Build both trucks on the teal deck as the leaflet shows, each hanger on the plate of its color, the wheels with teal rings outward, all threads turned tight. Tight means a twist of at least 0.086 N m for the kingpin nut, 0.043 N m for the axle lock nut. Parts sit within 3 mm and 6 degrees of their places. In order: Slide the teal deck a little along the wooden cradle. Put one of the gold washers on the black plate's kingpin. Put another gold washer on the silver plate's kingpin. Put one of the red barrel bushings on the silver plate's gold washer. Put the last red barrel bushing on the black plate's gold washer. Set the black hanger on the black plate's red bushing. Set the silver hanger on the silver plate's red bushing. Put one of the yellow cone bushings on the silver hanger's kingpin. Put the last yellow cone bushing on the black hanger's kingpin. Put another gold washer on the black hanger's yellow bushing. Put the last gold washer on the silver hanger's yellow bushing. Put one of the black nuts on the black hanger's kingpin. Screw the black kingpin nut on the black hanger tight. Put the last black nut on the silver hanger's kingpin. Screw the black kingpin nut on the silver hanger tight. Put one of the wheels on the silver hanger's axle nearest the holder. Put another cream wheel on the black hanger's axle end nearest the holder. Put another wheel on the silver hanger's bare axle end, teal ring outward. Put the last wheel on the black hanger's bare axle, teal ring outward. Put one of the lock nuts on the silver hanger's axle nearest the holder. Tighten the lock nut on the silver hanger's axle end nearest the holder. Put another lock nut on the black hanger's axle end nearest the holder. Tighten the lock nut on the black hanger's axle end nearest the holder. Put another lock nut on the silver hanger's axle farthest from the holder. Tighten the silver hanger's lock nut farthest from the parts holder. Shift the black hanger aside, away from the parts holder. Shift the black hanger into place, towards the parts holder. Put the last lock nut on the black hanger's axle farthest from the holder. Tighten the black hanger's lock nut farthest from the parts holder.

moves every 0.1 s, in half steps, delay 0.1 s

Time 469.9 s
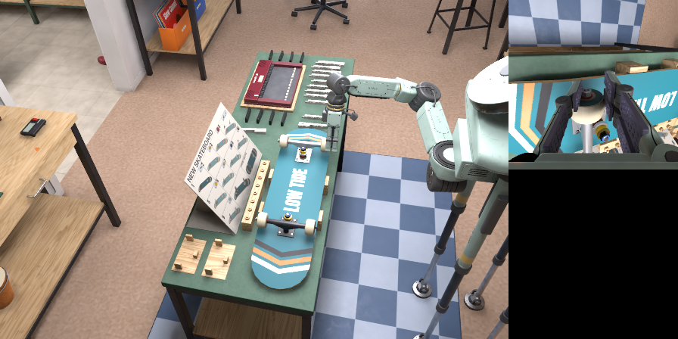C546 R556812569491593463480462410031e646785599

R502508506479502504500
hold
hold
R501510502501502497510
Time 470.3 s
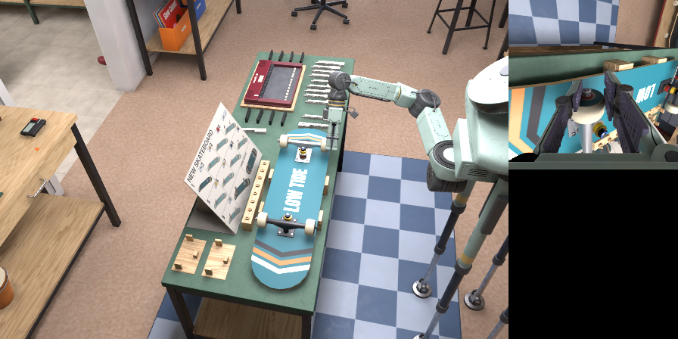C546 R556811570487585449482447417031e648792599

R501510502501502497507e504494500
hold
R501500502
hold
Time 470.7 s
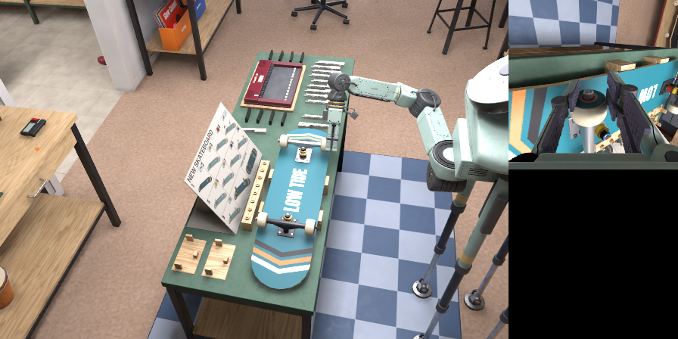C546 R556812570488585449481447417038e648792599

hold
R500502500514500496500
R500502500528500492500
R499502498535500492500
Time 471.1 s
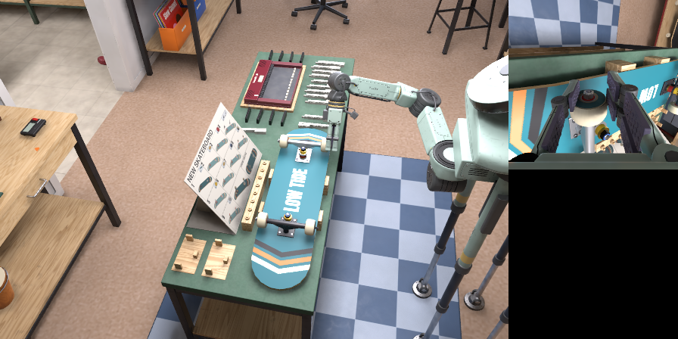C546 R556813570488587451481450416039e648790599

R499502498535500492500
R499502498535500492500
R500500500535500492500
R502500499535500492500
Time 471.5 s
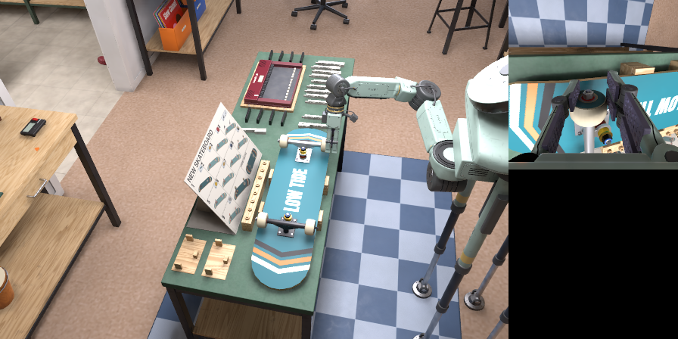C546 R556813569494597475479474406038e645780598

R502500499533500493500
R499502498532500491500e479446482
R499500498535500492500
R499500498535500492500
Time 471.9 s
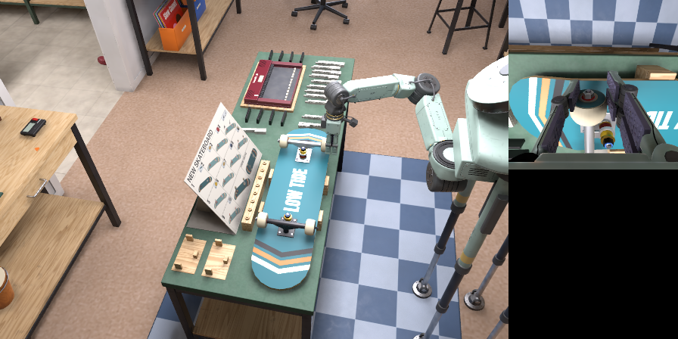C546 R556813569500600499478499402038e641769595

R501498497533500493500
R501500497533498493500
R499500498531498492500
R499500498520500494500
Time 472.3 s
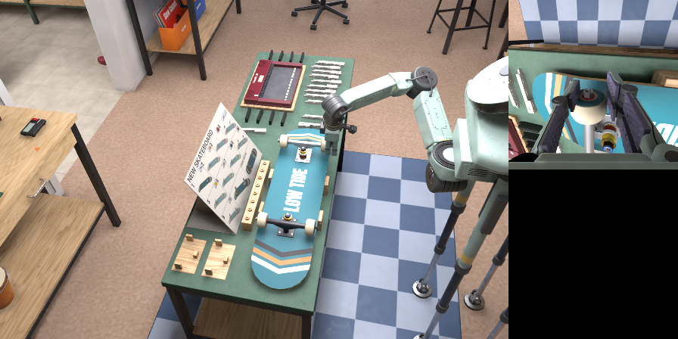C546 R556813569505597525479525406038e635759591

R500500500508500497485
R501504502500500500500
R501506502
R500504504488502503500
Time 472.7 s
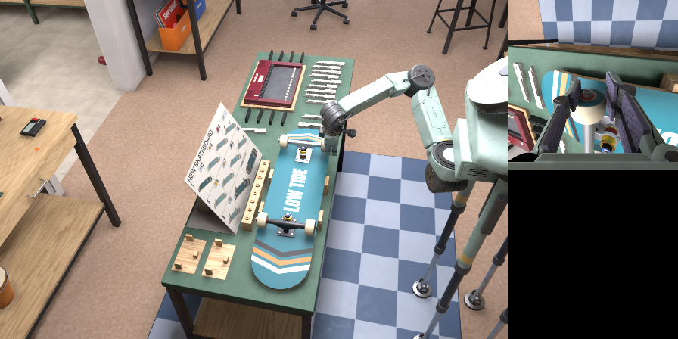C546 R556813568507594533480534408033e632756589

R502502506477502505500
R502502506471502507500
R503502508471502507500
R503504508471502507500
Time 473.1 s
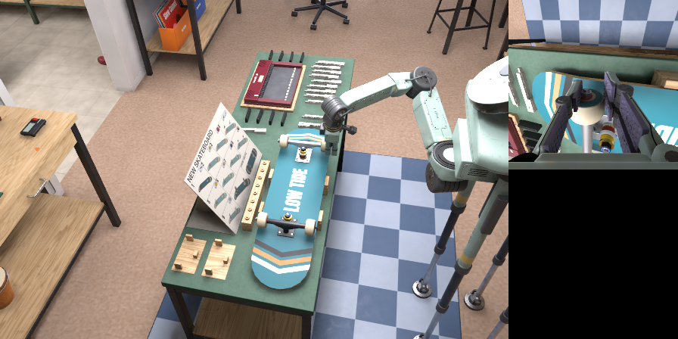C546 R556813568504598521479521404030e636761591

R503504508473502505500
R502506506482502502500
R502506506493502500500
hold
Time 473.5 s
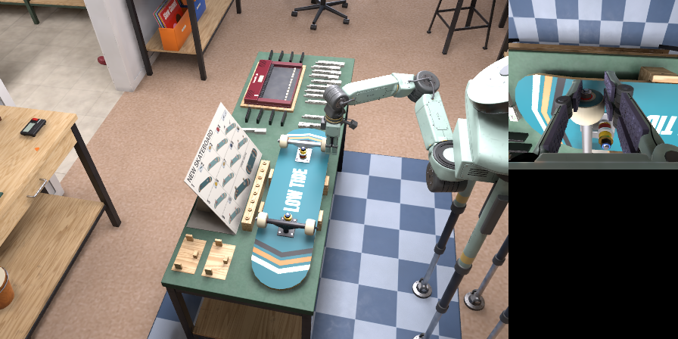C546 R556813568500600503479503402031e640768594

R502506506500502500510
R502506506500502500507
hold
hold
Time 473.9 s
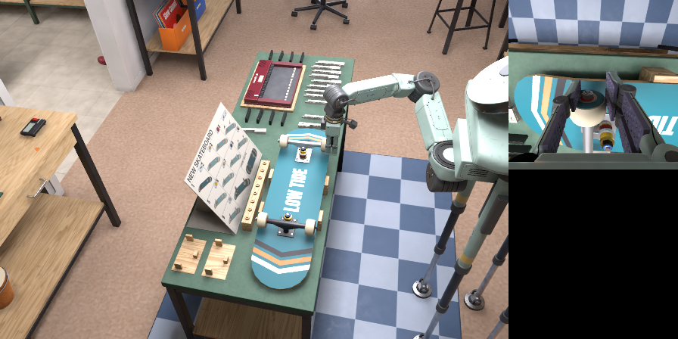C546 R556814569500600503479503402038e641768595

hold
hold
R501494502494500502500
R501488502489500502500
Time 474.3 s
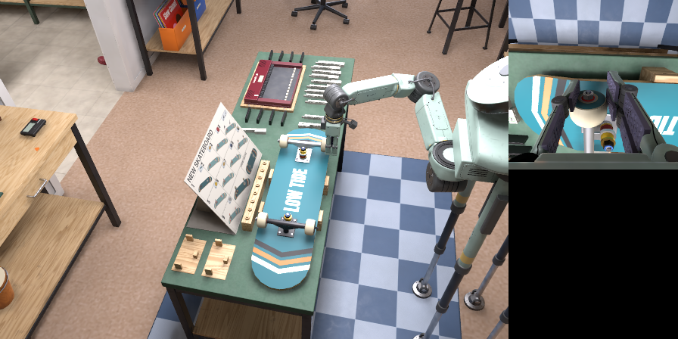C546 R556814569500600502479502402038e641768595

R499490503
R498496501497500499485
R500504500
R500506500498502501500
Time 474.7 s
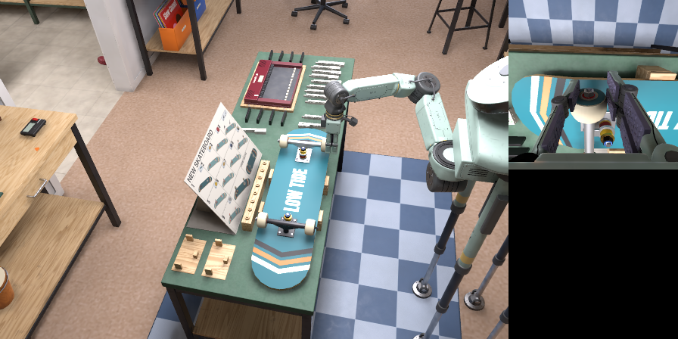C546 R556812569500600497479497402038e641770595

R500504504486502504500
R502504506471502507500
R503504508462502507500
R503504508462502507500
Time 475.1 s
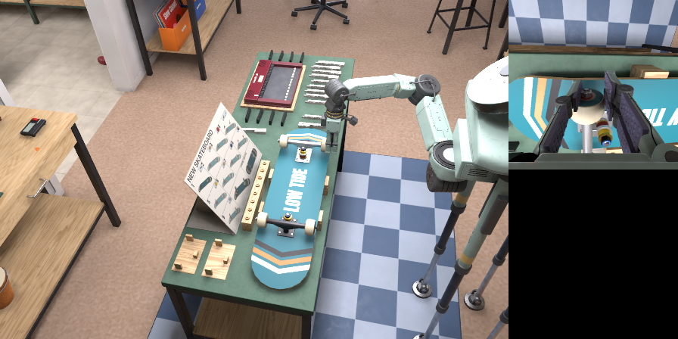C546 R556812569497599487479487403031e643774596

R502504506464502506500
R502506506465502505500e514548508
R502506506479502504500
R500508504491502501500
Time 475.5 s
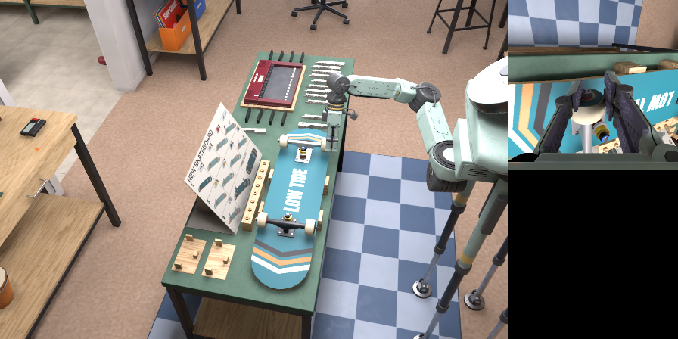C546 R556812569491592462481461410030e646785599

hold
R499508503499502498510
R499508503499502498507
hold
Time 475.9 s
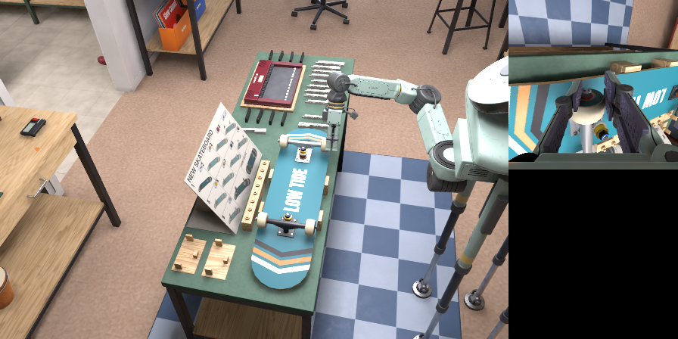C546 R556812569490590458481457412030e647787599

R501504502
hold
hold
hold
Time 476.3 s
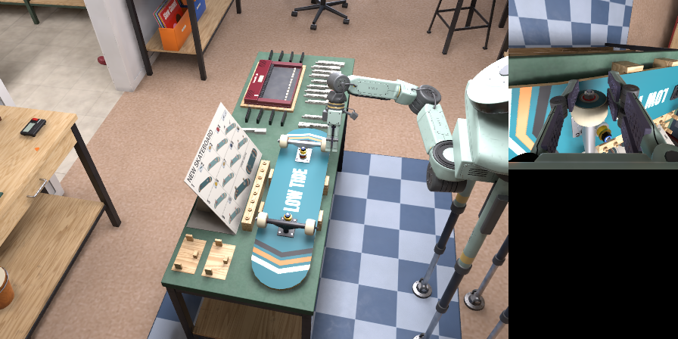C546 R556813570490590458480457412040e647787599

hold
hold
hold
R500500500515500498500
R499502498529500493500
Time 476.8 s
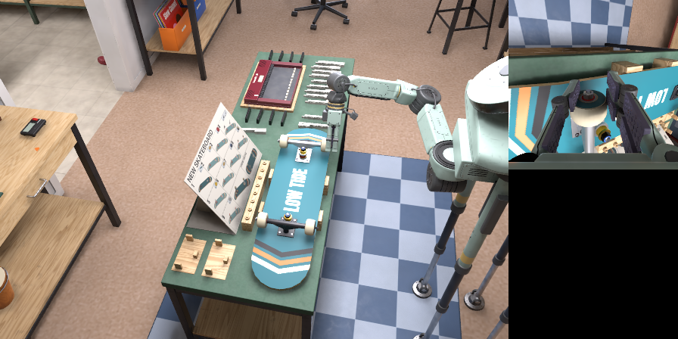C546 R556813570491590458480457412038e647787599

R499502498537500491500
R499502498535500492500
R499500498535500492500
R501500497535500492500
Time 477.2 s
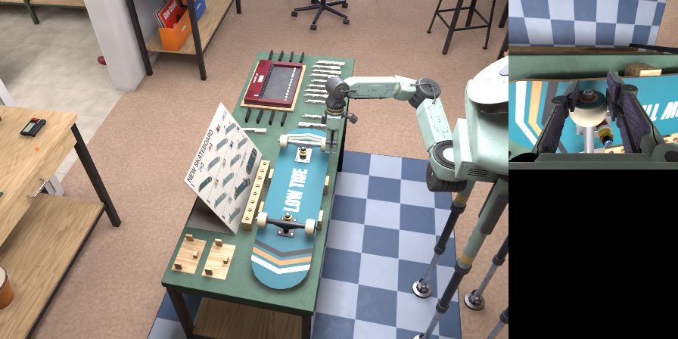C546 R556813569496598483479482404038e644778597

R501500497535500492500e479444482
R499500498535500492500
R499500498535500492500
R499500498535500492500
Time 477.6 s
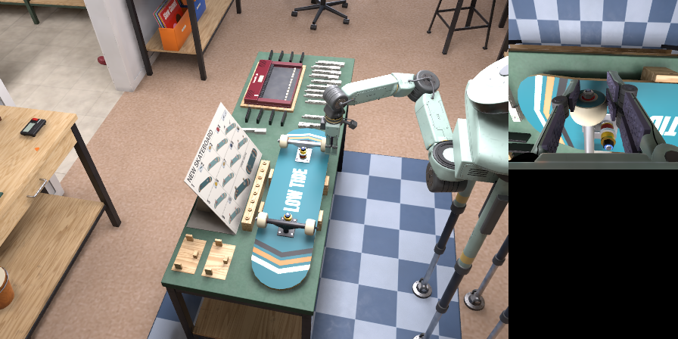C546 R556813569502600508478508403038e640766594

R501498497535500492500
R501498497533498493500
R499500498521498496500
R500502500509500499485
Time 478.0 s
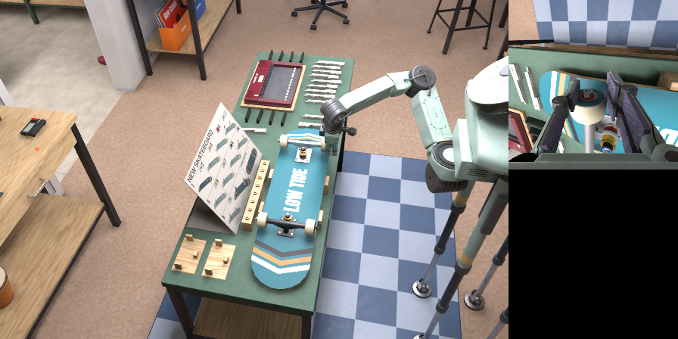C546 R556813568507594532480533408038e633757589

R501504502
R501506502497500499500
R500504504489500502500
R500500504479500504500
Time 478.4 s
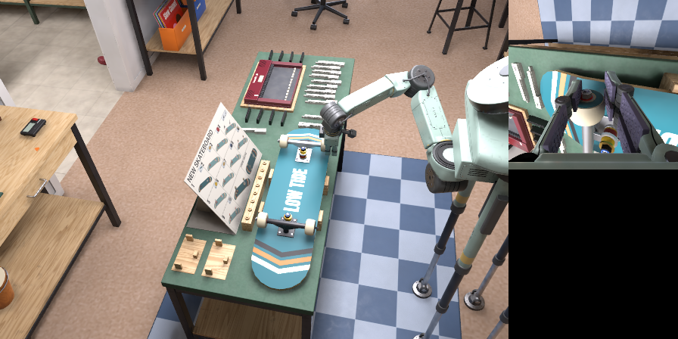C546 R556814568507594532480533408031e632757589

R500500504474502507500
R500500504474502507500
R500502504483502503500
hold
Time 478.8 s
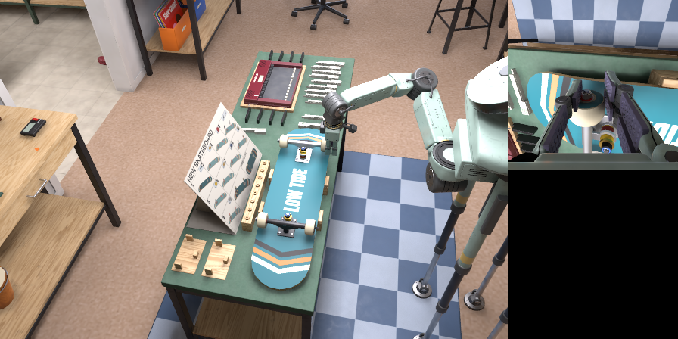C546 R556814568503599516480516403031e637762592

hold
R500504504498502501510
R500504504498502501507
hold
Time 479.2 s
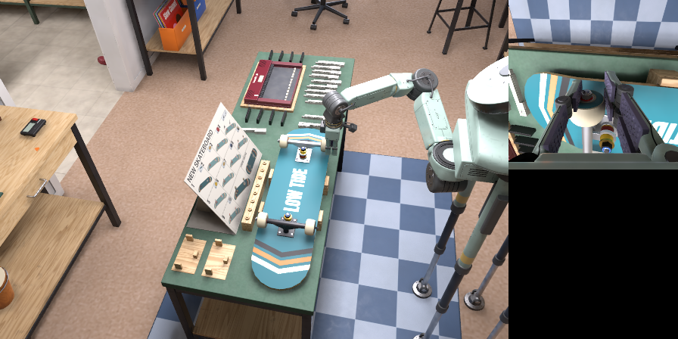C546 R556814569503599515479515403033e638763593

hold
hold
hold
R500478496
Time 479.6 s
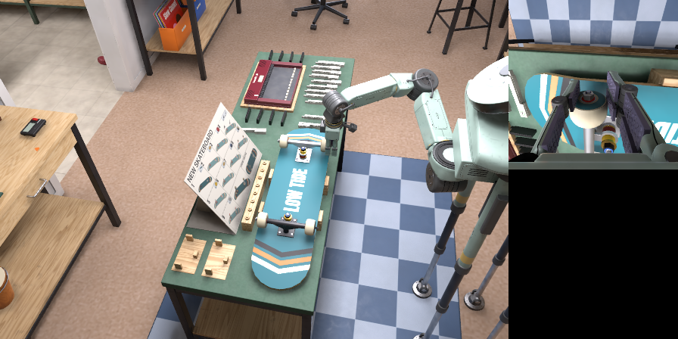C546 R556814569503599514479515403038e638764593

R499456491
R497442476499498503500
R497446457499498506540
R493466426500498512540e494472487
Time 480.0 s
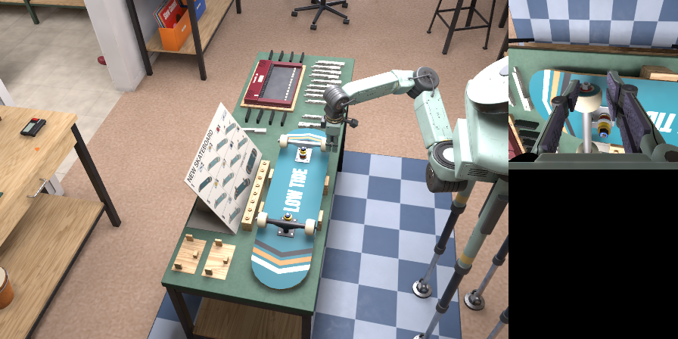C546 R556805566501599514479514403038e637761591

R492492401500496519540e487486491
R492510389499494522540e470518505
R492520387498494523540e460528508
R493530388498494523540e457520503
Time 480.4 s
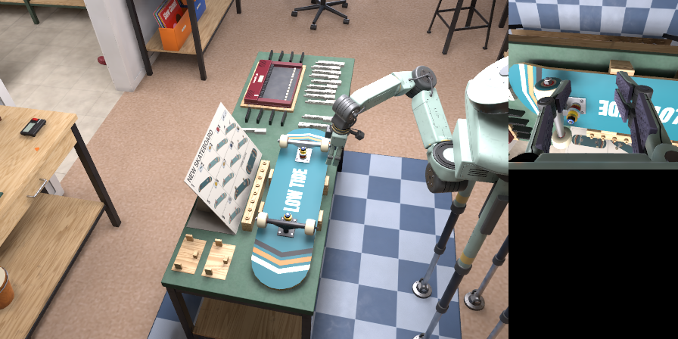C546 R554804545488598514481512403067e634758590

R494538393498494523540e444530502
R492542394498494523540e434528497
R492546394497494521540e430516487
R492546394497496521500e416522480
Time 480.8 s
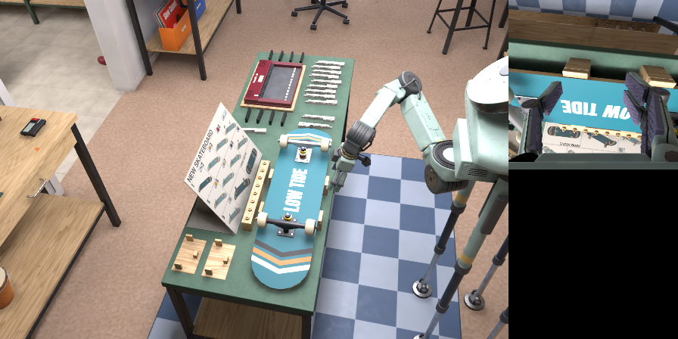C546 R552812523472595513483508402090e622763590

R493544396498496523500e409520472
R491546397498494523500
R492544398499494522500e402504446
R495546394498494523500e389518433
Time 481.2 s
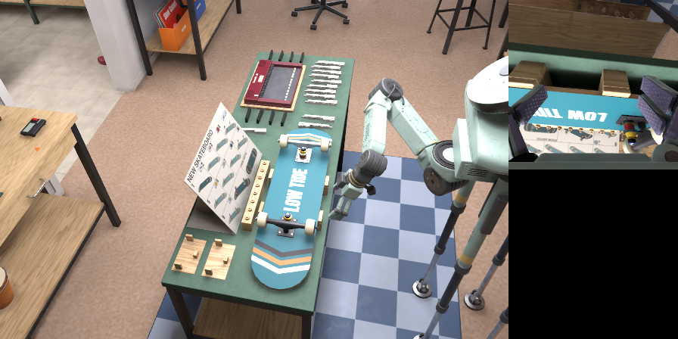C546 R551821501457589511485505401120e604765583

R494546393498494523500e390512420
R492544394498494523500e400496402
R493544396499494522500e407492386
R493544396499494522500e412498380
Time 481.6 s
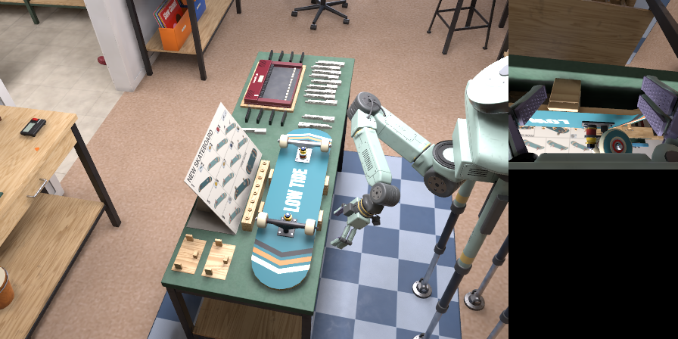C546 R549831479442581508488502401120e581766566

R492542398499494522500e423506374
R493536414498494520500e442512390
R494528435500496514500
R498516463500498507500
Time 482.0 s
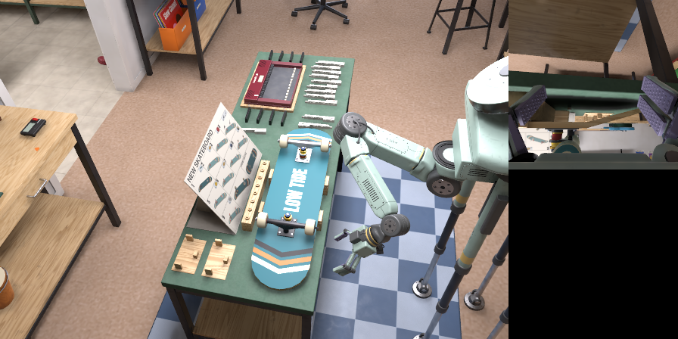C546 R548839459431572506492500400120e565767541

hold
hold
R498500501
R498496501499500498460
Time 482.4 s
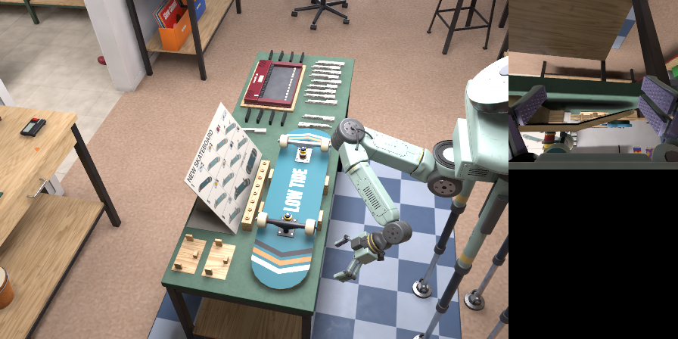C546 R548840457430571505492500400120e562768534

R501474509494506494460
R506446520491512489460
R509418530487518482460
R510404534483522477460e537484566
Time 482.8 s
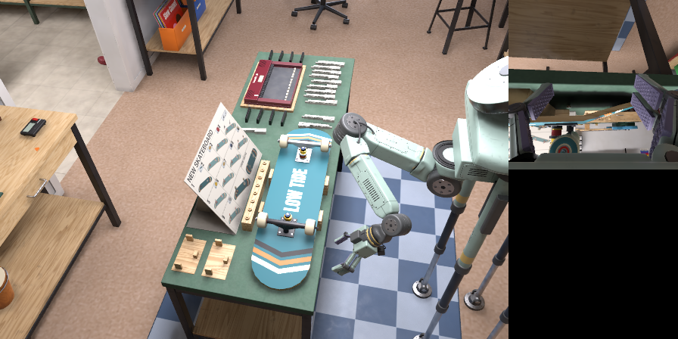C546 R549833459434575506487496401101e565766539

R510394539482526476460e537490566
R508392540482528476460e534492557
R508392540482526476465
R509396537482526476500
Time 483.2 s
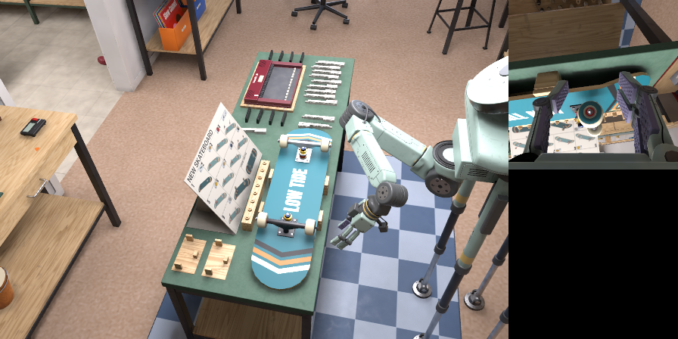C546 R551811467449586505468487406065e572764552

R509412532484522479500
R506430525486524485500
R504460514477552493500
R500486504464584499500
